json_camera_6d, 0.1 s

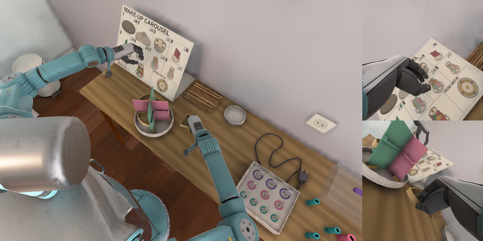R 46 24 947, -10 10 99, -22 -97 8, 0, tips 15 38 124, 24 53 125, 6 53 125. L -201 -287 959, 40 15 90, -70 68 20, 15, tips 15 -32 125, 24 -62 125, 7 -61 125. Base. Camera 923, 1 -47 -88
{"right": {"position": [0.046, 0.024, 0.947], "rotation": [-0.970, 0.215, -0.117, -0.225, -0.971, 0.077], "gripper": 0.000, "thumb": [0.015, 0.038, 0.124], "index": [0.024, 0.053, 0.125], "middle": [0.006, 0.053, 0.125]}, "left": {"position": [-0.201, -0.287, 0.959], "rotation": [0.589, 0.713, -0.379, -0.702, 0.685, 0.197], "gripper": 0.015, "thumb": [0.015, -0.032, 0.125], "index": [0.024, -0.062, 0.125], "middle": [0.007, -0.061, 0.125]}, "base": [0.000, 0.000, 0.000]}

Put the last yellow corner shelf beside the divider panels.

{"right": {"position": [0.013, 0.031, 0.909], "rotation": [-0.939, 0.303, -0.166, -0.321, -0.942, 0.098], "gripper": 0.000, "thumb": [0.016, 0.047, 0.121], "index": [0.022, 0.048, 0.123], "middle": [0.006, 0.049, 0.123]}, "left": {"position": [-0.201, -0.287, 0.960], "rotation": [0.590, 0.713, -0.379, -0.702, 0.685, 0.196], "gripper": 0.015, "thumb": [0.015, -0.032, 0.125], "index": [0.024, -0.062, 0.125], "middle": [0.007, -0.061, 0.125]}, "base": [0.000, 0.000, 0.000]}
